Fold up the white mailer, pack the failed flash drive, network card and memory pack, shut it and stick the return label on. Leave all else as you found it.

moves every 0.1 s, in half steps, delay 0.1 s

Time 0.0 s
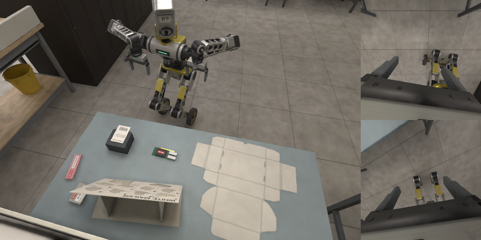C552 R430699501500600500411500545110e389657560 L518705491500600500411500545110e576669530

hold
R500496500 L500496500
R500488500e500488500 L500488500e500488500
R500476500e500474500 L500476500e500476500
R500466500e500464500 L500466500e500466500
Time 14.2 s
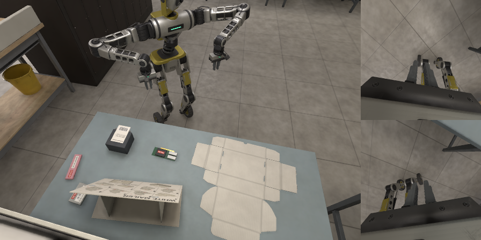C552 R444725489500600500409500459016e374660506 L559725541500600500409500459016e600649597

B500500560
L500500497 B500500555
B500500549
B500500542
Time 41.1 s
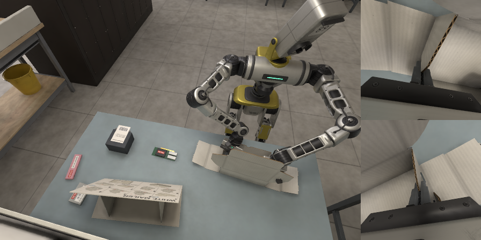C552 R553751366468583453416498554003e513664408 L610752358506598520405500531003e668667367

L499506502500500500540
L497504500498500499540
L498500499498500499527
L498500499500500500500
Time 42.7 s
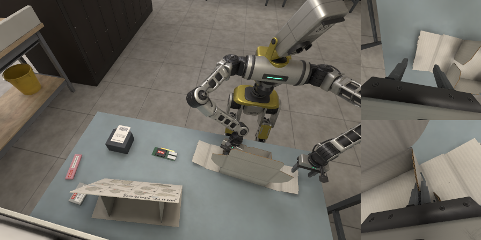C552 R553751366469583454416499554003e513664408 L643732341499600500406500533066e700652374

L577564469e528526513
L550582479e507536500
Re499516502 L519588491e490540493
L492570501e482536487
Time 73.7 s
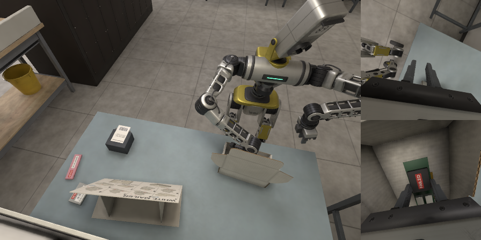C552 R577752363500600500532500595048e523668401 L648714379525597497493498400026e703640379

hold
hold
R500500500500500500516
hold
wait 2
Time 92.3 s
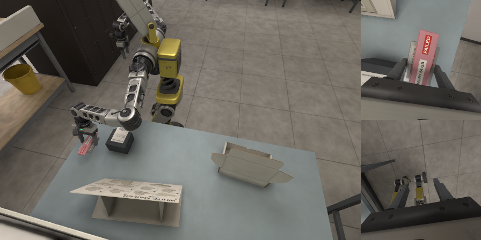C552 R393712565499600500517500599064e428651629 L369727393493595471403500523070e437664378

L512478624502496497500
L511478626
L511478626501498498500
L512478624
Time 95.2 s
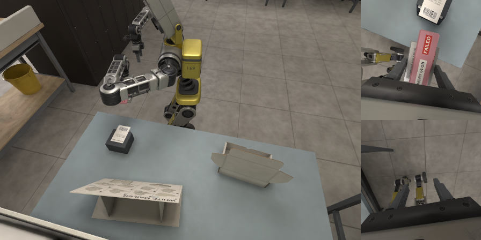C552 R422712554500600500507500600064e451651620 L414712459499596471400501507070e420653403

B440499524
B437499525
B434498526
B432498527
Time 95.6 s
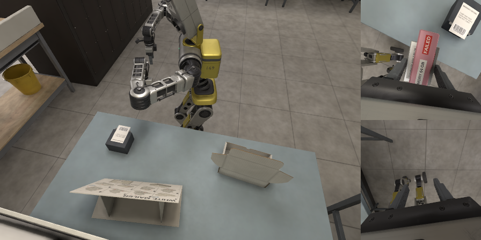C552 R445712547500600500500500600064e469651616 L445712452501596471400501499070e455653397

R500500500 B431498528
B430498528
B428498529
B427498529
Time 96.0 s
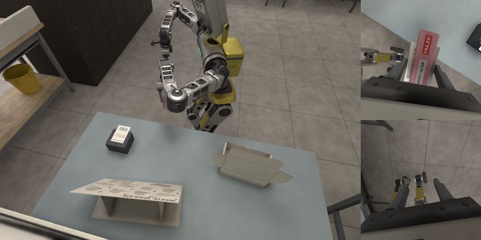C552 R472712542500600500491500600064e490651612 L480712447503596471400501491070e495653393

B427498529
B428499529
B429499528
B429498528
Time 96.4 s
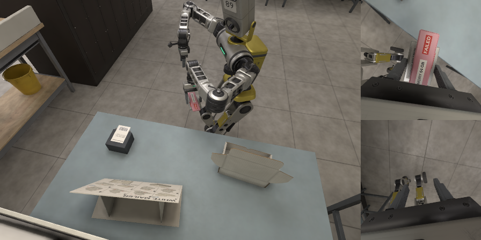C552 R501712538500600499482500598064e513651610 L518712444506596472402501482070e537653392

B430498528
B432498527
B434498526
B437498525
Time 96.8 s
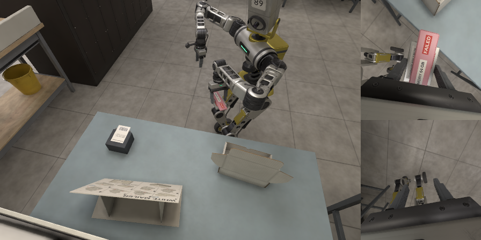C552 R533712538500600499473500596064e539651610 L558712446508596472404501472070e587653396

B439499525
B442499523
B445499522
B449499520
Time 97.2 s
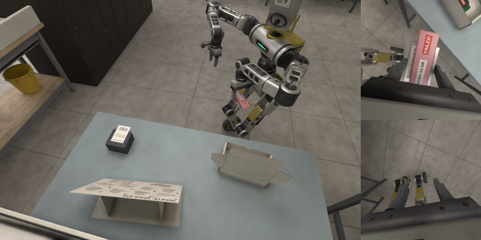C552 R554712539500600499466500594064e553651611 L585712449510596473406501466070e613653400

B453499519
B458499517
B462500515
B466500513
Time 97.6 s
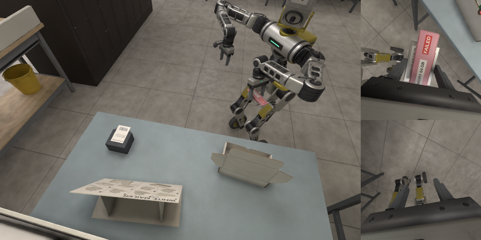C552 R573712541500600499461500592064e568651613 L610712453512596474408500461070e640653407

R500500500 B471500512
B476500510
B481500508
B486500505
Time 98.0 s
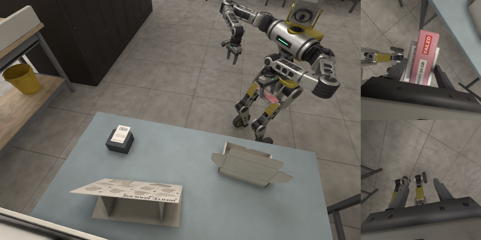C552 R586712544500600499457500590064e578651615 L626712457513596474410501457070e659653412

B491500503
B497500502
B503500505
B511500514
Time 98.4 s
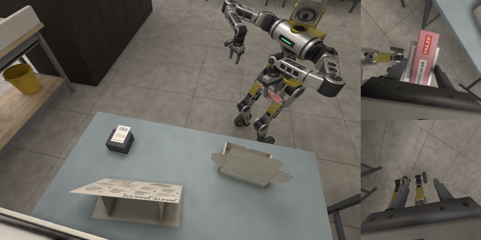C552 R589712544500600499456501590064e580651616 L630712458513596474410500456070e662653413

B519500525
B527501535
B534501545
B541502553
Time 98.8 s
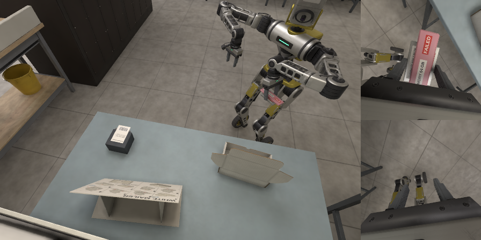C552 R581712534500600499450501587064e568651605 L628712451515596475413500450070e664653408

R500500497 L501500498 B546502560
B551503567
B555504572
B557504575
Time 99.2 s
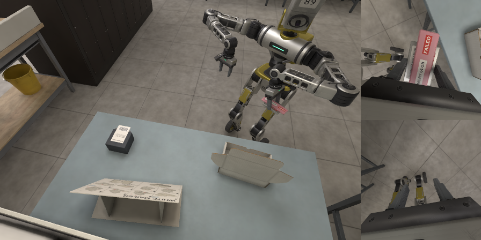C552 R566712506500600499435501576064e539651573 L627712433519596478424501435070e670653397

B558504576
B559504577
B558504576
B556504574
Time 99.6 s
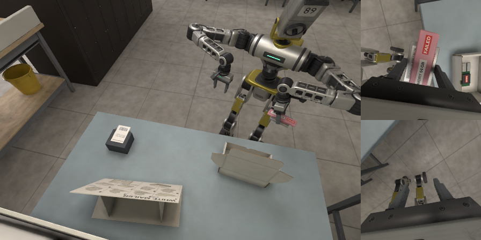C552 R553712460500600499417501556064e508651512 L632712406524596484444501417070e684653382

B553504569
B549503563
B543503557
B537502549
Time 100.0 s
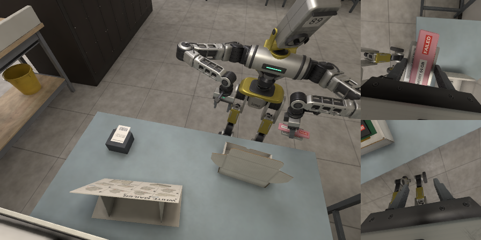C552 R552712427500600500408500540064e499651476 L639712389527596489460501408070e694653376

B531501540
R499500502 L499498502 B523500531
B515500520
B507500509
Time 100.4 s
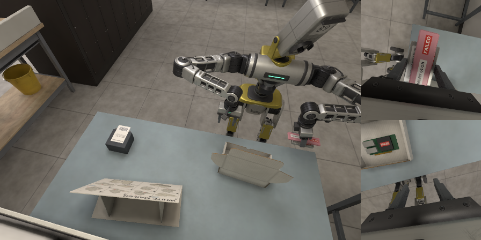C552 R555712403500600500404500527064e495651443 L646712377528596493474501404070e703653372

R499498504 L499498502
hold
hold
hold
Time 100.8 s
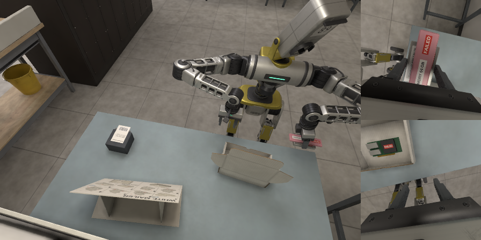C552 R555712402500600499403501526064e495651443 L647712377528596493474501403070e703653371

L461508492500502500500
L421516483
L397520478498504499500
L390522475
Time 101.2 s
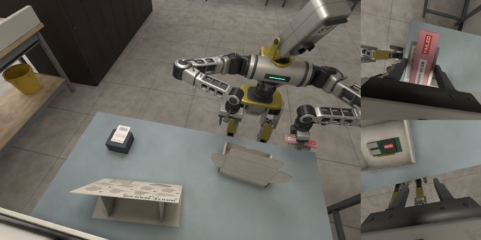C552 R555712402500600499403500526064e495651443 L638714375528596493473501404070e694653368

L387522476499504502500
L387522476499506502500
L387522476499506502500
L388522474499504502500
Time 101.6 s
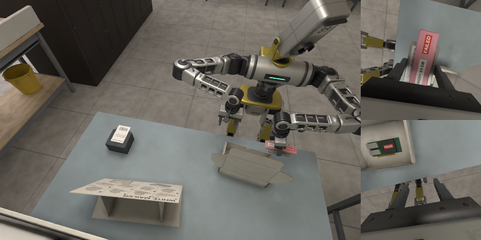C552 R555712402500600499403500526064e495651443 L610719369528595491470501405070e663658365

L388522474499504502500
L390526475499506502500
L405538479
L427552482
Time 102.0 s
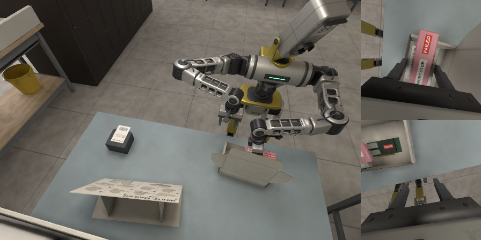C552 R555712402500600499403500526064e495651443 L589724364528596491467501406070e645661369

L458568490499502502500
L486578495
L501574498
L501560498
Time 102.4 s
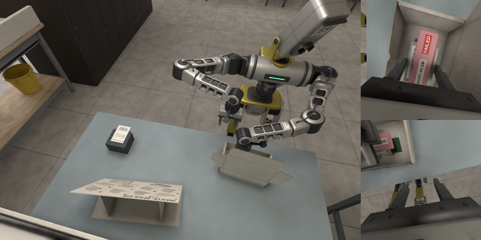C552 R555712402500600499403500526064e495651443 L578739362527596490466500406070e633670375

L500542500
L500526500
L500512500
hold
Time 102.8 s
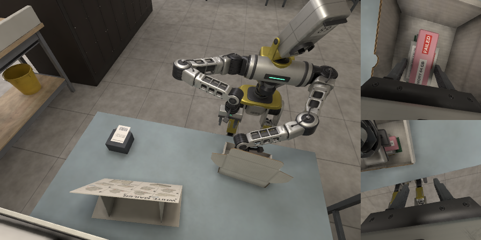C552 R555712402500600499403501526064e495651443 L578749362527596490466500406070e632676377

hold
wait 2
R500500500500500500491 L501500498500500500516
hold
hold
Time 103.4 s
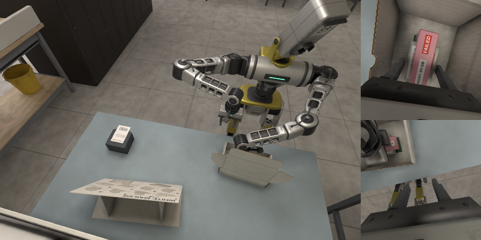C552 R555712402500600499403501526055e495651443 L579749361527596490466500406086e632676377

hold
R500498503505510496500 L502482501
R501492506517528487500 L502448501
R500488507524542480500 L500420500
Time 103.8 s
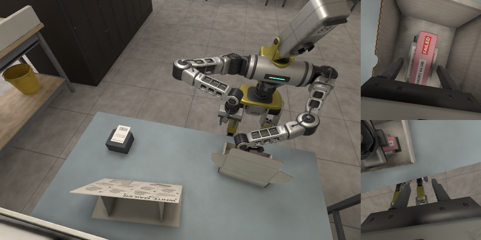C552 R555712403503600503405502532055e495651443 L579746362527596490466500406086e632675377

R499486509528548478500 L500406500
R501486508529552477500 L514410500504500505500
R503484507530554475500 L541428497507500517500
R500484500530552475500 L565452495512500528500
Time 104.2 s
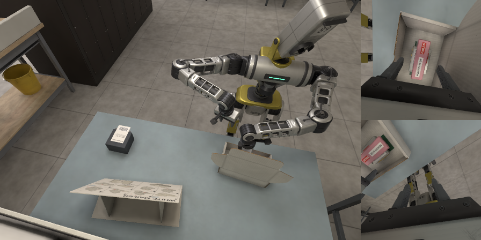C552 R555708405528594520429506570055e493654448 L583725361521597492466500406086e643663370

R494484491527552473500 L581474497514500535500
R483484476522554469500e492512531 L588486497515500540500
R470484456516554467500e495508528 L593490498517500542500
R459486436510552465500 L591490494517500542500
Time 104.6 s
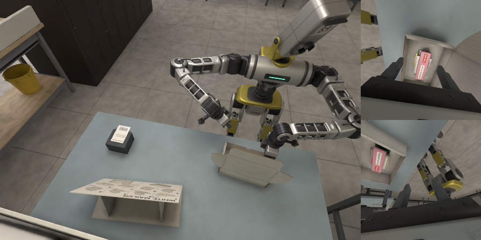C552 R551704399557580518464504593055e491657455 L602720360491600503465499406086e679664364

R448486421507552463500 L588490487517500544500
R441484414504552461500 L579486473519500548500
R439484410502552462500 L564486455520500551500
R443484405501552464500 L547486435520500551500
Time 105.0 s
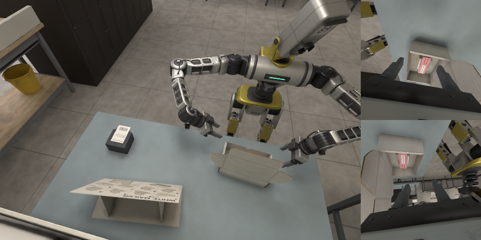C552 R541701383579562496500505600055e491660456 L617718356460591515465500406086e704669372

R450484395502550467500 L530486421520500554500
R477488398501538474500e509508453 L515486410519500553500
R521496412500520486500 L507486404518500550500
R551506436 L496486409516500543500
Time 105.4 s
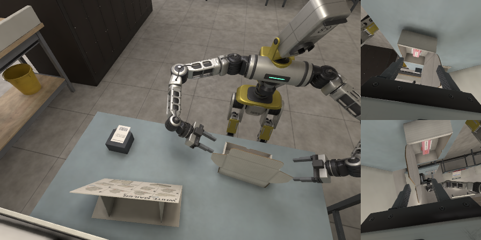C552 R534698359585543470533500594055e493663446 L623714335425561528465500406086e709680376

R560516461500502500500 L488490417510500531500
R559516476 L479492426506500522500
R556516481 L475494438505500513500
R552516483 L474498450
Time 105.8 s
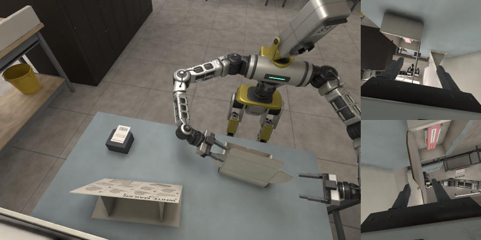C552 R546701352585543469534500594055e495665441 L621712320416544531466500406086e696683371

R545514485 L476498461499500502500
R525508493 L485500480
R507502497
hold
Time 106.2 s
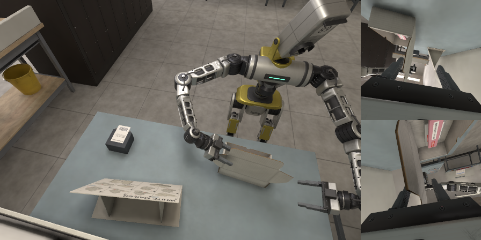C552 R553704350585543469534500594055e497666437 L617712313415542531465499406086e678679366

hold
R499500502500500500460 L500500500501498498469
R499500502500500500460 L500500500
R500500500500500500460 L500500500500500500500
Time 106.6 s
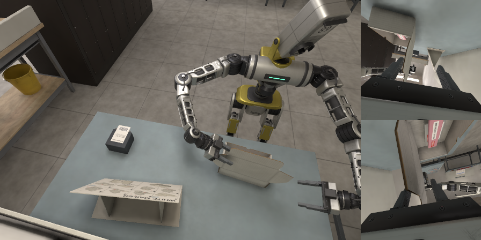C552 R553704350585543469534500594034e497666437 L617712314415543531466500406086e679680366

R500500500500500500481
R500500500e501494496 L500500500
hold
hold
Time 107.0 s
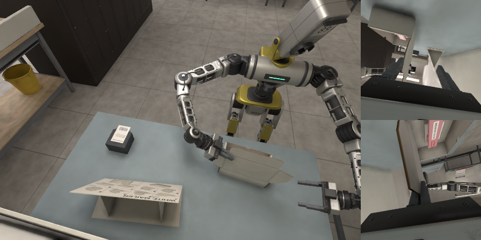C552 R553704350585543469534500594002e497665437 L617712313415543531466500406068e679680366

hold
L493500503
L469500510
L452500519
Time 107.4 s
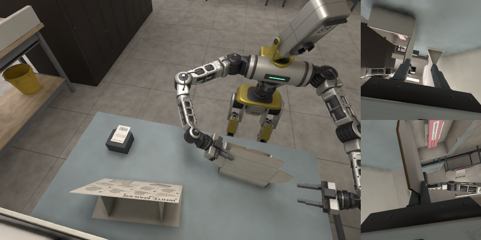C552 R553704350585543469534500594002e497665437 L615712314415543531466500406055e679680367

L466500537
L493500551502498501500
L497500562e581514524
L484500570
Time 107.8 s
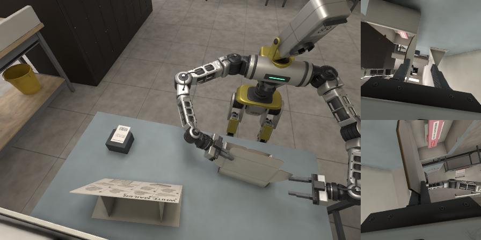C552 R553704350585543470533500594002e497665437 L610712325414542530467500406054e692684370

L465500566
L449500554
L437500533
L430500516
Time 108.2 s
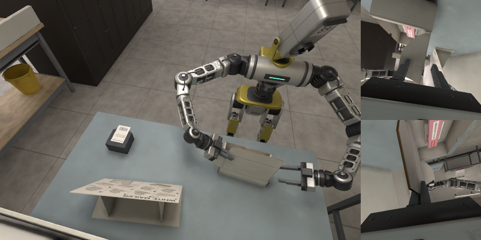C552 R553704350585543470534500594002e497665437 L602712336415542531466500406055e697686373

L436498503500500500500
L448500500
L470500498
hold
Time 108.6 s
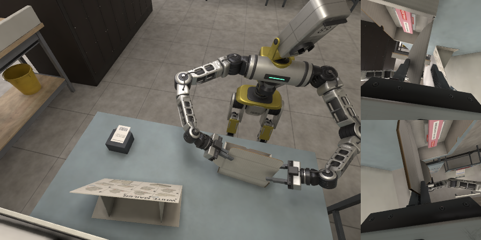C552 R553704350585543469534500594002e497665437 L589712337415542531466501406055e689686370

hold
hold
R503500500500500500540 L501500498500500500460
R503500500500500500540 L501500498500500500460
R502500501500500500540 L500500497500498500460
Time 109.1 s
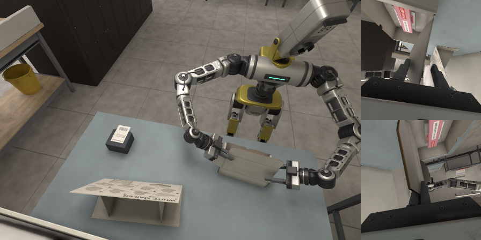C552 R553704350585543469534500594017e497665437 L589712337415542531466501406025e687686370

R500500500500500500523
R498500499
hold
R481494506
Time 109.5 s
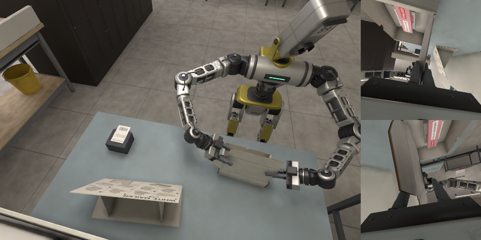C552 R553704350585543469534500594055e497665437 L589712337415542531466501406008e687686370

R444484519498500499500
R411480525
R392488521
R392506506e502502494
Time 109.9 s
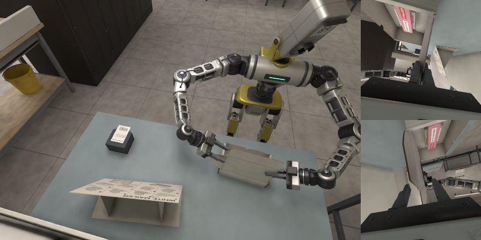C552 R539700354585542469534500594055e495665442 L589712337415542531466501406008e687686370

R404534486e517514466
R442550468e529524439
R496556460e531528443
R533544474
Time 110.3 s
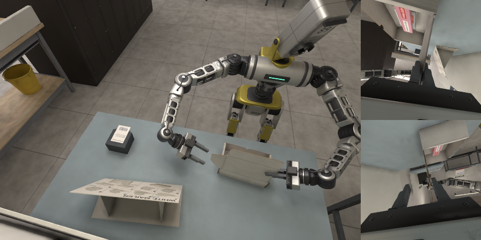C552 R522706351585542469534500594055e498668435 L589712337415542531466501406008e687686370

R545522510
R546504538
R559504545
R572506534
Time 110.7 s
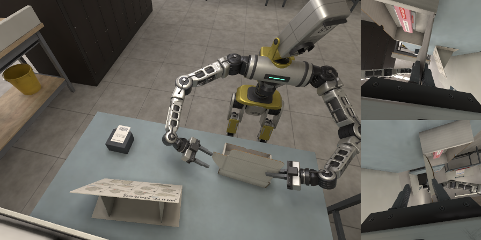C552 R529711352585542469534500594055e497670437 L589712336415542531466501406008e688686370

R577506516
R575504495
R569502476
R559500466
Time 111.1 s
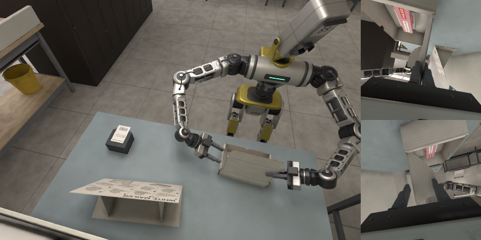C552 R546712356585542469534500594055e495669441 L589712336414542530467500406008e688686370

R550500464e517498463
R533498472e514496470
Re505498489
R502502497
